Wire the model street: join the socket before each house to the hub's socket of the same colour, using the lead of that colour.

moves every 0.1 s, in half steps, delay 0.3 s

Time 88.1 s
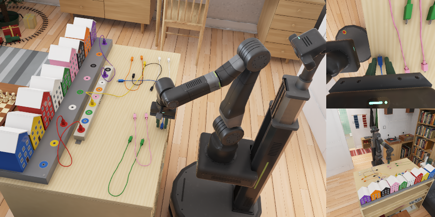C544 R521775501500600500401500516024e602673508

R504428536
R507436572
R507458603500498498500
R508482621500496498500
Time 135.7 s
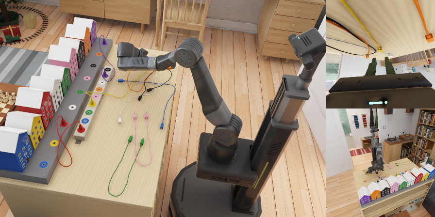C544 R506765610556564552432500573024e544693534

R512528507500488500500
R515538511500486500500
R512532509
R508522506500496502500
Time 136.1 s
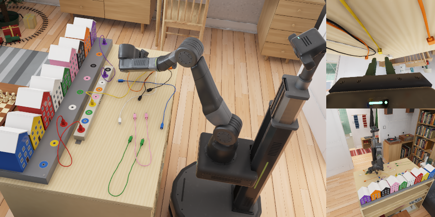C544 R507767611554564554429500571024e545693534

R504510501
R504502499500500500500
hold
R502500500500500500476
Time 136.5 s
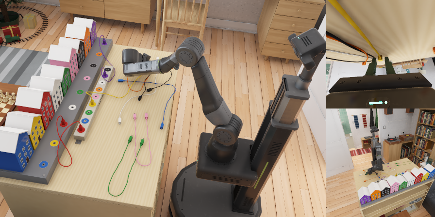C544 R509774613551564557425500567024e546693535

hold
R502498500
hold
hold
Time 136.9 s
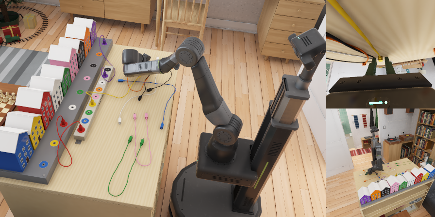C544 R509774613551564557425500567022e545693535

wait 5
R502486500
R501468498
R499438488500500502500
R494414473503500503500
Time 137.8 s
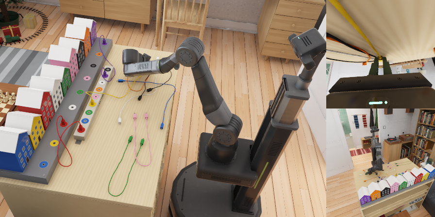C544 R509773613551564557425500567012e546693535

R484402448506500507500
R477404427509500510500
R469414411512500518500
R463430402514498525500
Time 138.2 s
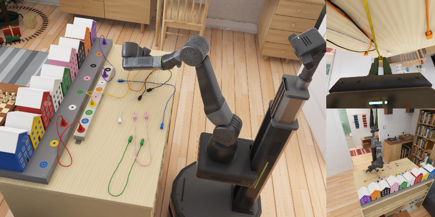C544 R508759609550565558425498566012e550689532

R455446393516498535500
R452458390518500541500
R449468389515500548500
R449474387512498553500
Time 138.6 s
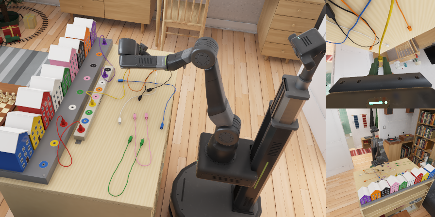C544 R500742590539565565426480565012e558683520

R447478387509498555500
R445482387502500555500
R443484388497500556500
R445486387492500555500
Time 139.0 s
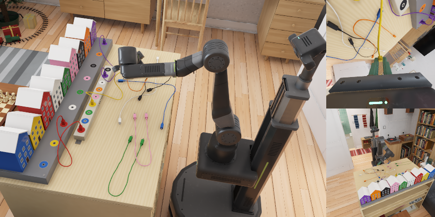C544 R489736566514567573439448560012e567679510

R445488387486500553500
R443492386481500552500
R441494386476502549500
R441496386472502548500
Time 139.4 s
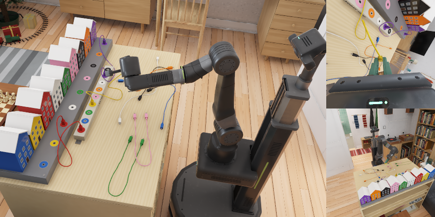C544 R477732542487569571464430562012e574677504

R441500386467502545500
R443504386464502541500
R440506384461502536500
R440508384458502532500
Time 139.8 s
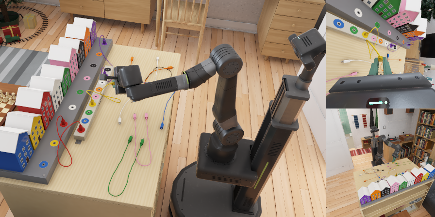C544 R465731517463572559490434575012e575677500

R439510387457502526500
R437510389456504523500
R433512390457504518500
R429516395462502513500
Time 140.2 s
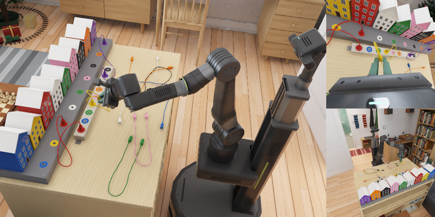C544 R452733493446574539506457590012e572678495

R417524408467502510500
R407534425473502506500
R402556451480502503500
R406574477486502501500
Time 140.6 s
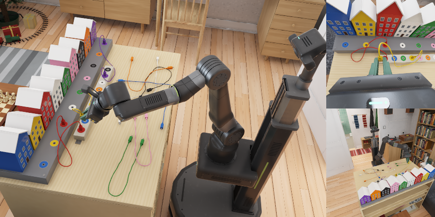C544 R438735470438576519512486598012e563682488

R421580496492500502500
R439570504
R463550507
R479530507
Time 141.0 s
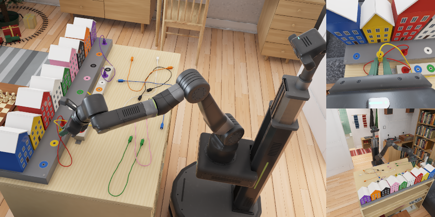C544 R418748460437577510514499599012e545693480

R493510506
hold
hold
hold
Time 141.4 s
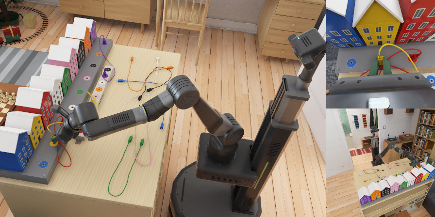C544 R411758460436577509514499599012e536700479

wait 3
R503498503
hold
R501496504
hold
R502498501
hold
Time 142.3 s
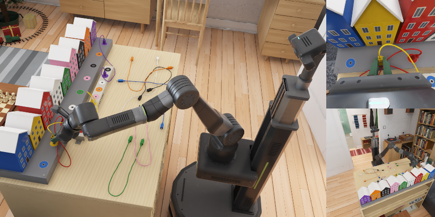C544 R411758461437577509514499599012e536700479

R502502501
R500506500
R500508500
R502510501
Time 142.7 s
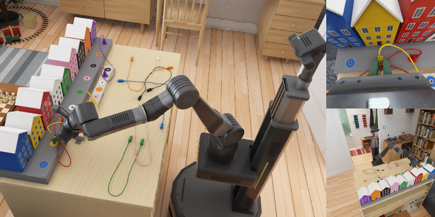C544 R411758461436577509514499599012e536700479

R502514501
R502520501
R502528501
R502532501
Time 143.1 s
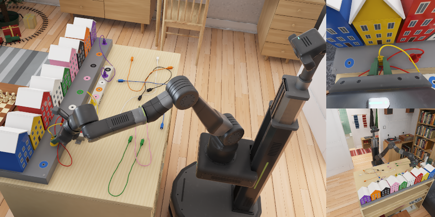C544 R410760461436576509514499599012e536701478

R502532501499500496500
R500522502
R500510502
R500498502
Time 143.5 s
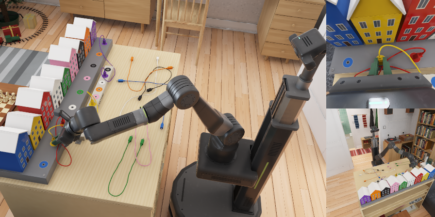C544 R411762461434575509514500599012e536701478

R502496501
hold
R502496501
hold
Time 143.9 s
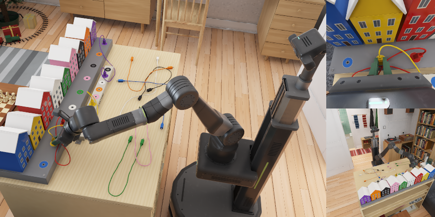C544 R410762461436577509514500599012e535701478

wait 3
R502494501
hold
hold
R502494501500500500512
hold
R502496501
hold
R506496501
R516482500
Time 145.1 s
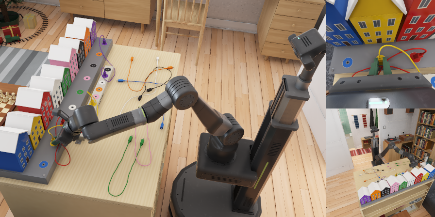C544 R410762461437577509514500599020e535701478

R535462502499502502500
R555442508496504501500
R570436529492510502500
R578446562482520504500
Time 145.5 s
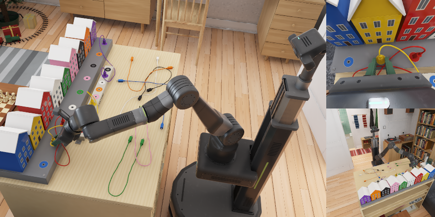C544 R412760461437577509514500599024e537700479

R575464593469532507500
R565482610457544508500
R557494614446556508500
R553498613439562510500
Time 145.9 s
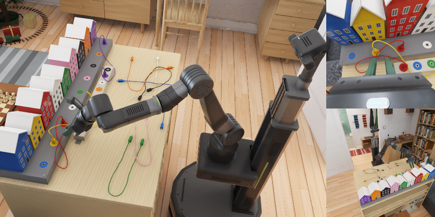C544 R425749467436576509522507597024e550689485

R552496611435566511500
R552496611432566510500
R552498611432564508500
R551496611432564508500
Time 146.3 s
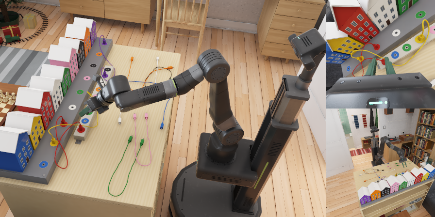C544 R438747490433574506553543573024e565680497

R551496611432564508500
R551496611431562506500
R551496613431562504500
R551496613429560504500
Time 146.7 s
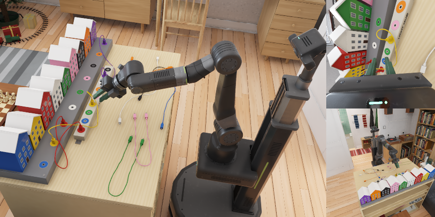C544 R448746514430571502571570512024e577676506

R551498613429560502500
R551496613429560502500
R551498615431556502500
R552502619436550500500
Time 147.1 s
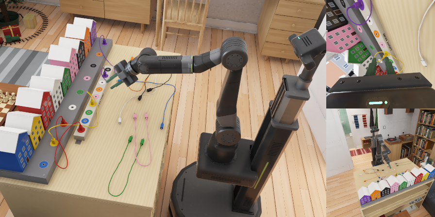C544 R459746538427568498558560446024e585675510

R543522613446540498500
R525554597461530499500
R502576569475520500500
R483580535487510499500
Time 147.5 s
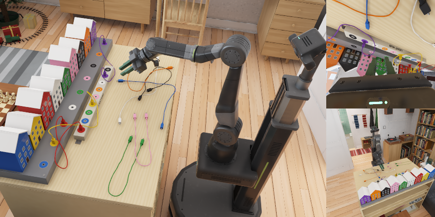C544 R470745563424565494526521406024e586675516

R479562509
R487536499
R495514497
hold
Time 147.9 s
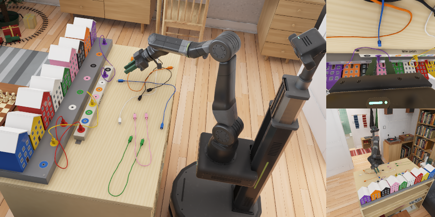C544 R471759579424564492510500401024e577678526

hold
hold
hold
R501498498
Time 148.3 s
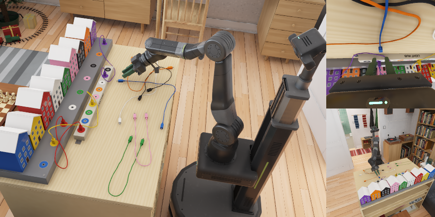C544 R469764579424564492510500401024e573679528

R501500496
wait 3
R497506497
R493516496
R489530496
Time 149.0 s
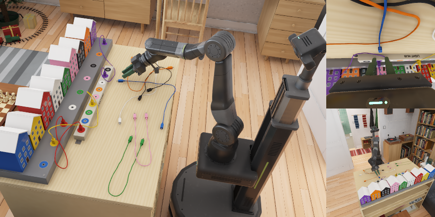C544 R469765578424564492510500401024e573679528

R485538497
R487534497
R491522496
R497510497
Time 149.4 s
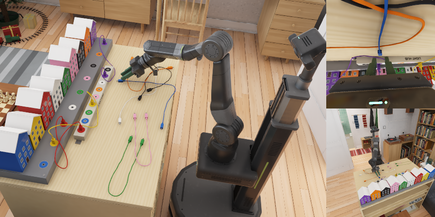C544 R467769578424564492510500401024e571680529

R500502498
hold
R502498500500500500476
hold
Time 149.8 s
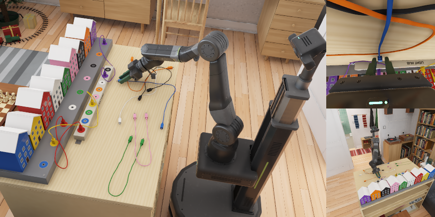C544 R465774578424564492510500401024e568681531

R501498498
hold
hold
hold
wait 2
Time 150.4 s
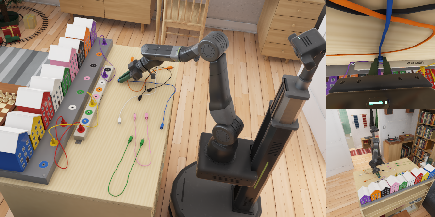C544 R465774578424564492510500401012e567681531

R502484500
R501468498
R504438493502498501500
R509414486508494500500
R518394473520484499500
R523390460533474501500
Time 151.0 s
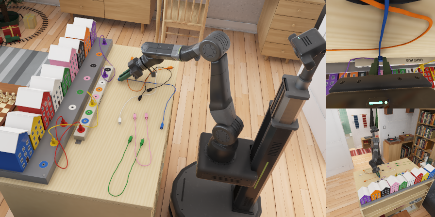C544 R466769577424564492510500401012e569681530

R521396440549462501500
R517410422562452502500
R511428413568446501500
R506442410569444498500
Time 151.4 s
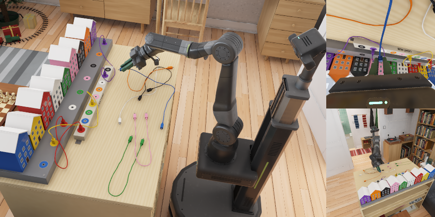C544 R469747571425565493524518405012e580676521

R499454408569444496500
R494460405569442496500
R488468402567440497500
R481478402567440495500
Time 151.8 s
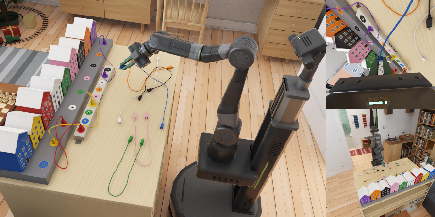C544 R471733553427568498556558441012e593674511

R475492403567440495500
R468504405566440493500
R460516409564440491500
R455524412564438491500
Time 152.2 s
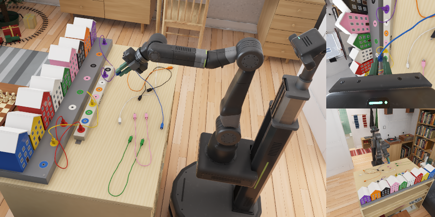C544 R469727534429571501571571496012e598673508

R457532413562436492500
R462538416561436490500
R469556421559440488500
R472576431553444490500
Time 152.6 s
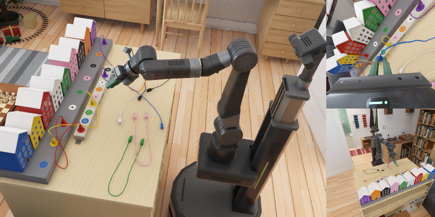C544 R459731512433574506558548565012e591674507

R454588459541454492500
R433588487528468496500
R427578505514484497500
R436560509506494499500
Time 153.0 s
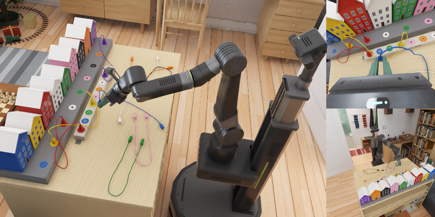C544 R452744496436576509525510596012e579676502

R457538508
R476520503
R493504504
R499498502
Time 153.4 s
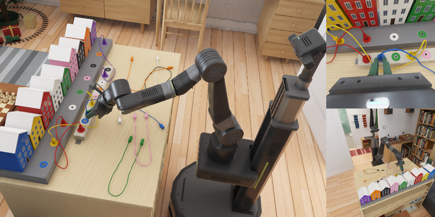C544 R437760497437577509514499599012e561681498

hold
hold
hold
hold
hold
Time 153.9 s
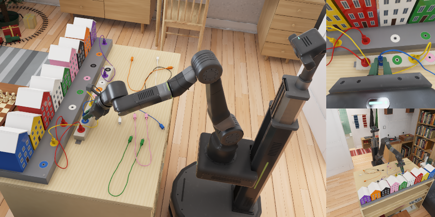C544 R435762497436577509514500599012e558683497

R505498503
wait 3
R502502501
R502506501
R502510501
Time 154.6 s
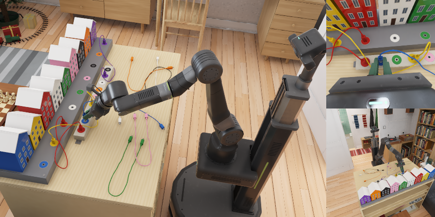C544 R435762497436577509514500599012e558683497

R502512501
R502516501
R502520501
R502526501
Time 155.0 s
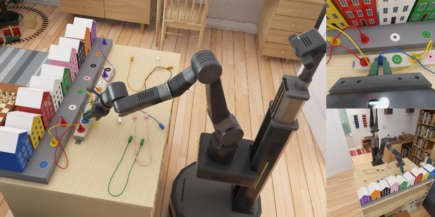C544 R435763498436577509514500599012e557683497

R502530501
R502528501
R502520501
R502510501
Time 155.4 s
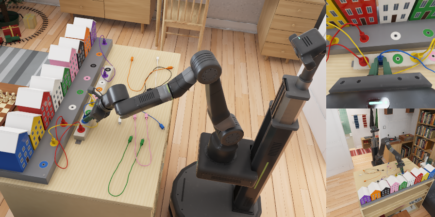C544 R435766497435575509514500599012e557683497

R502498501
R502496501
hold
hold
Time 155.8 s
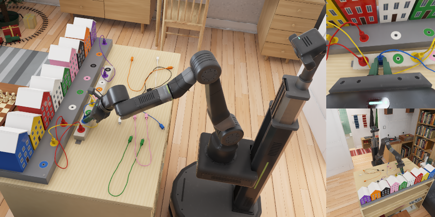C544 R435766497435576509514500599012e556684497

R502496501500500500512
hold
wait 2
R502498501
hold
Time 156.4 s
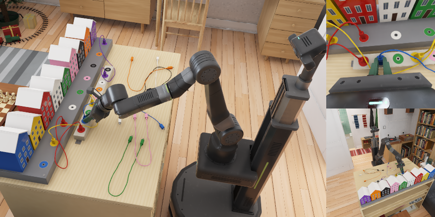C544 R435766497437577509514500599012e556684497

R506494501
R514484499
R534468498
R559456499500502500500
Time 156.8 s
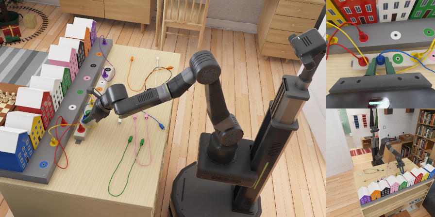C544 R435766498437577509514500599024e556684497

R585454503499510494500
R609468508496522484500
R620484511492534475500
R625492516488544466500
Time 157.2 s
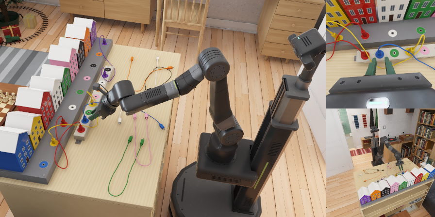C544 R444759497437577510515500599024e564680498

R625498518481550455500
R627498518473550447500
R622498515462550441500
R616498514453548437500
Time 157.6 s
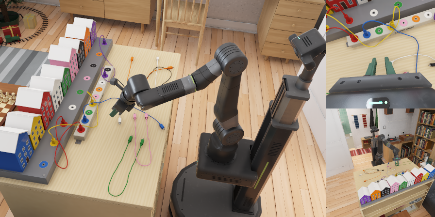C544 R469755500457588518541501591024e580676501

R608498514445542439500
R602498513439538442500
R594504509435530443500
R585514505430522446500
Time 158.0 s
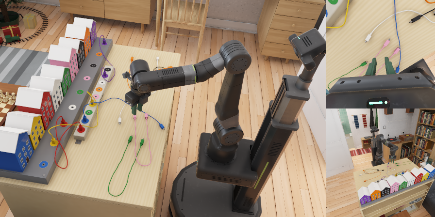C544 R494755503501600497570501571024e584675504

R572526500436516455500
R554540494449508467500
R534540488468502479500
R515528492
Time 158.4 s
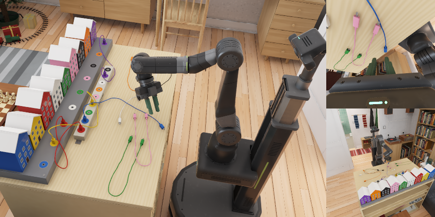C544 R514757505532580450583501555024e580675510

R505512497497500497500
R503504497
hold
hold
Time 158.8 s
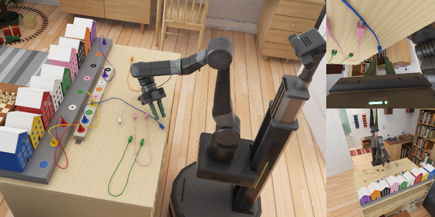C544 R520764503540565435585500553024e571678513

hold
hold
hold
R500500500
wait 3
R503508495
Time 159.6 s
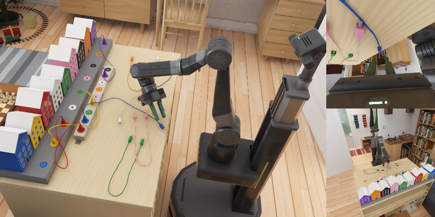C544 R520765503541564435585500553024e571678514

R504516493
R507530488
R509538486
R507534488
R506522492
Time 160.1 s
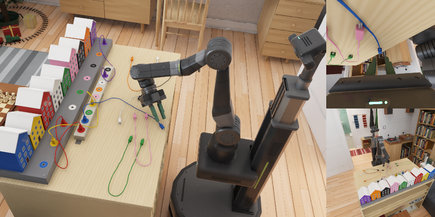C544 R520767502541564435585500553024e570678513

R505510497
hold
hold
R500498500500500500476
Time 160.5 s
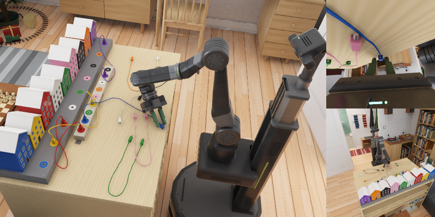C544 R521773500541564435585500553024e568679513

hold
hold
R502500500
hold
hold
